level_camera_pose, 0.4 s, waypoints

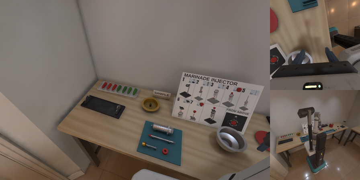R 536 548 180, -7 99 -11, -49 -13 -86, 72. Base. Head 16 43. Camera 693, 0 68 73, 100 0 0
R634637295493599489451487414072 B500500500 E500500

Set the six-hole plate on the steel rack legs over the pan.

R657637283494600492449491415072
